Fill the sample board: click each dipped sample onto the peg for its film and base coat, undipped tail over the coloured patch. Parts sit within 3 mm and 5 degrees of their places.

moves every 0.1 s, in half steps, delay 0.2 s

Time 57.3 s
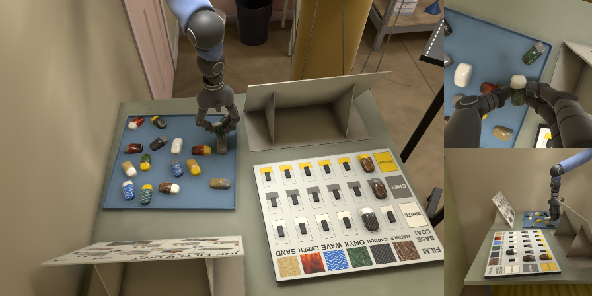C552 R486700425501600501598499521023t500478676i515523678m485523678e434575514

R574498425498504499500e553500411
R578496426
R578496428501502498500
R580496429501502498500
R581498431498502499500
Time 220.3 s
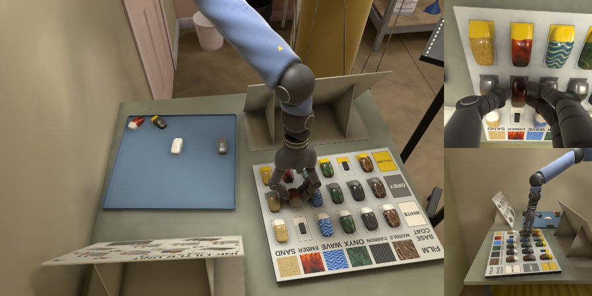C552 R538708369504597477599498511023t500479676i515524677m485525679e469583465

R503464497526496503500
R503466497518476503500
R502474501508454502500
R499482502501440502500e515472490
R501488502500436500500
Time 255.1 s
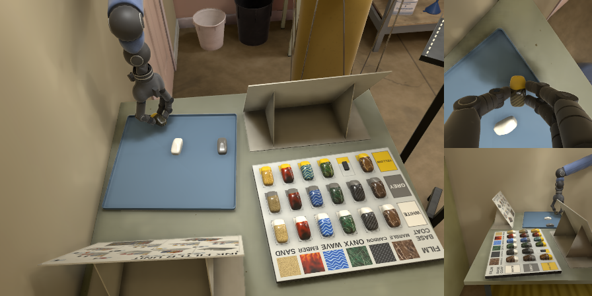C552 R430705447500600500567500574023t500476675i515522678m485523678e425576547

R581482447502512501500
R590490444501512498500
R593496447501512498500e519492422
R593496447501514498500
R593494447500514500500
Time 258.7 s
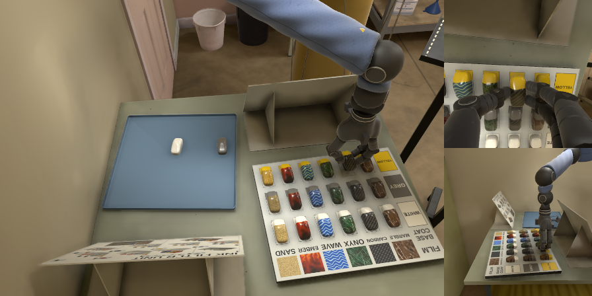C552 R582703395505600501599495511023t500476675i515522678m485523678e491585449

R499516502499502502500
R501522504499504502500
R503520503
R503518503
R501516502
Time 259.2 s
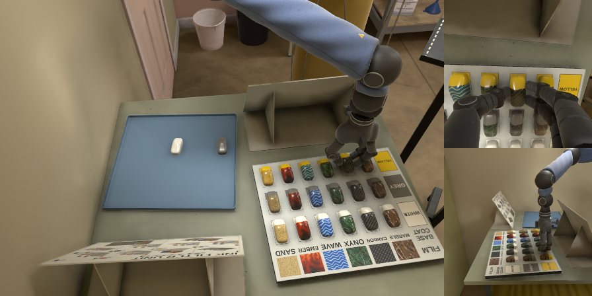C552 R582707395505600501599495509023t500476675i515522678m485523678e492586449

R501516502
R501520502
R501526502
R501530502
R501524502
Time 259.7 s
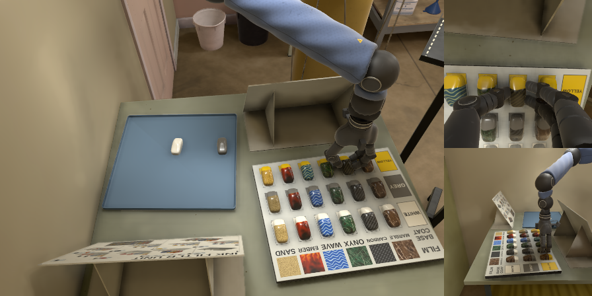C552 R582709395505600500599495509023t500476675i515522678m485522677e492589449

R501512502
R501502502e495498503
R501494502
R501490502
hold
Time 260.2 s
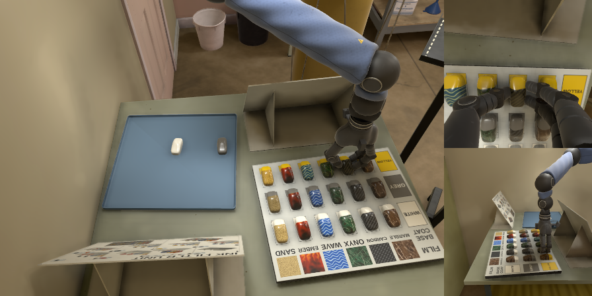C552 R582709395504600501599496509023t500476675i515522678m485523677e493588449

hold
R501494502t500519493i500484494m500485495
R501496502t500507498i500494498m500495498
Rt500499500i500501500m500501500
Rt500498500i500502500m500502500
R501490502t500497500i500503500m500503500
R501482502t500496500i500504500m500504500
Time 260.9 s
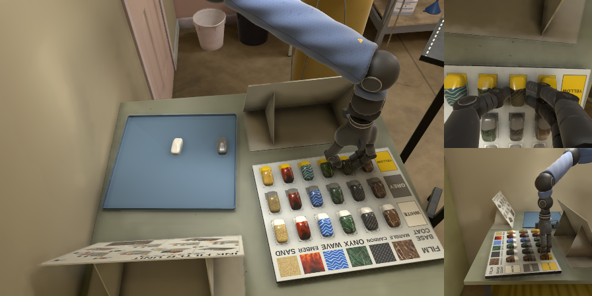C552 R582709395505600500599495509027t500475676i515524678m485524678e492588449

R503468503t500495500i500506500m500504500
R503452505t500496501m500504501
R500428515
R499410527501500504500m500502500
R499402535
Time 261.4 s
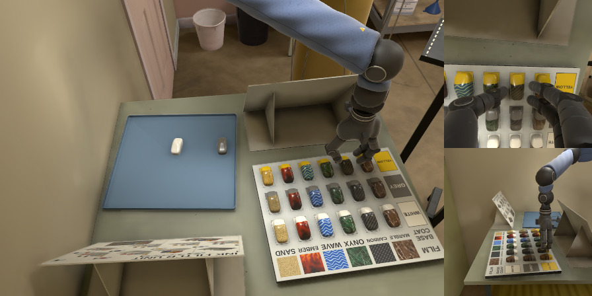C552 R582698396505600500599495509039t500469676i515530678m485530678e490583450

R500408539501500504500
R499426535501500504500
R500446529501500504500
R501470521501500504500
R501486511e514424494
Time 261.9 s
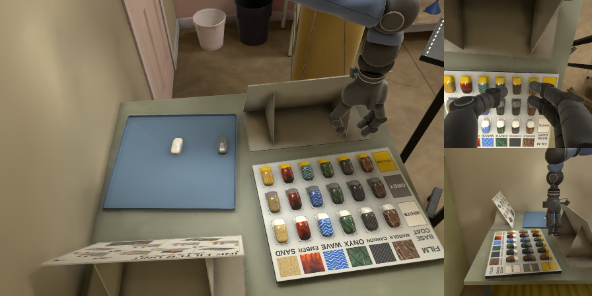C552 R581678404502600499600499509040t500468677i515531678m485531678e486573452

R501494504e514426494
hold
hold
hold
hold
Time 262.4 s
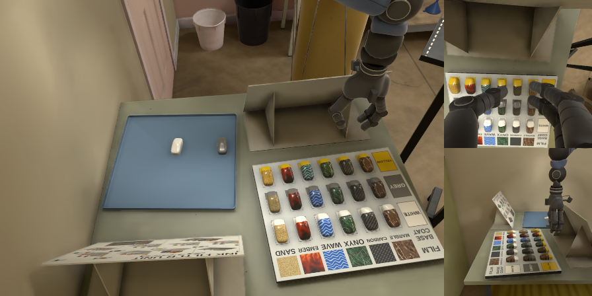C552 R581676406500600500600500509040t500468677i515531678m485531678e488562451

hold
hold
R505498504
hold
hold
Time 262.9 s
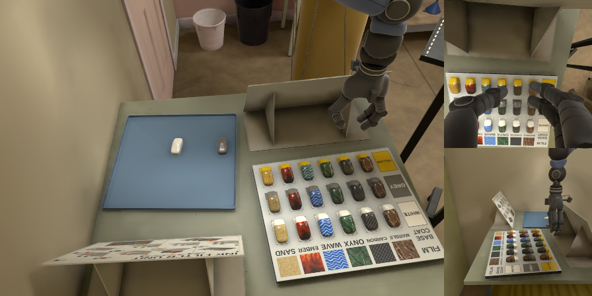C552 R581676406500600500600500509040t500468677i515531678m485531678e488562451

hold
hold
hold
hold
hold
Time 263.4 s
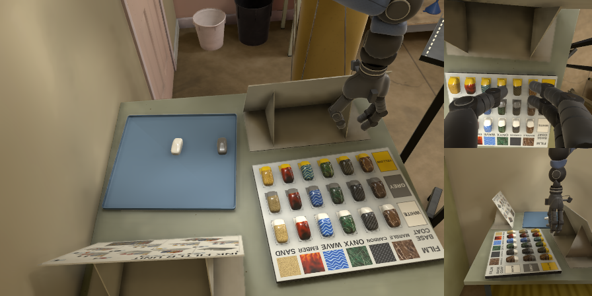C552 R581676406500600500600500509040t500468677i515531678m485531678e488562451

hold
hold
hold
hold
hold
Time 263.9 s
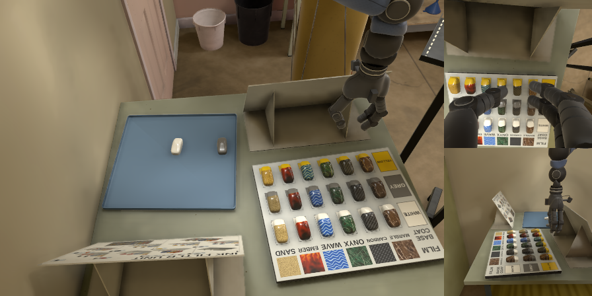C552 R581676406500600500600500509040t500468677i515531678m485531678e488562451

done
